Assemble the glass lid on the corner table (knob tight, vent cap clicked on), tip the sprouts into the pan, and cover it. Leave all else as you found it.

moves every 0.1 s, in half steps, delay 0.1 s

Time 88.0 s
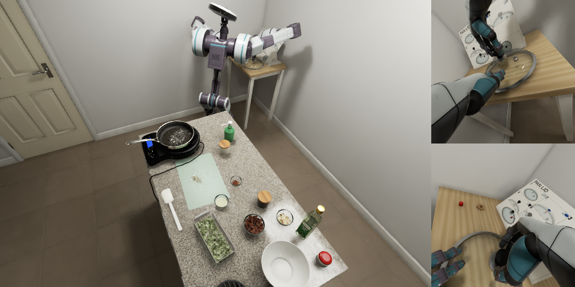C547 R607796874502600499523501597046t522525653i533591655m509591654e670691773 L562818848502600502436503423035t572372591i537323619m507310625e452715878

R502506498502432504500 Lm501502502
R500502502502446504500 Li502505505m501502503
R500500502500450504500e482444510 Lm500500502
R500500500498452504500
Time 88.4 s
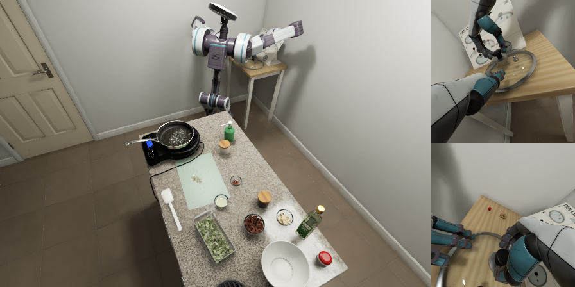C547 R606796873501600500476500597046t522525653i533591655m509591654e671685767 L562818848502600502436503423034t572372591i537323619m507311626e452715878

R504498502500458502500e474448524 Lm500501501
R504500504500466502500e496496506 Lm501500500
R502502502498468502500e520546486
R502500502498468502500 Lm501500500
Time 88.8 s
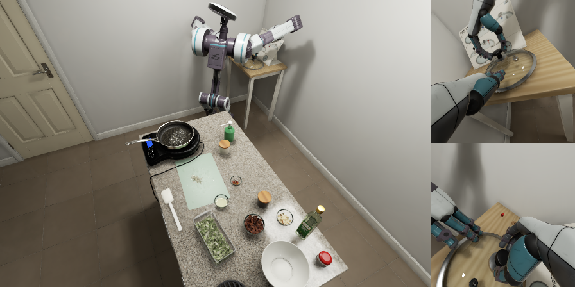C547 R607796874501600500449500586046t522525653i533591655m509591654e667677771 L562818848502600502436503424035t572372591i538323619m506310626e452715878

R502502500500466502500e534588472 Lm501502502e506496500
R502500502500468502500 Lm501502502
R504502500500464500500 Lm501501500
R502502500500450500500 Lm501500499
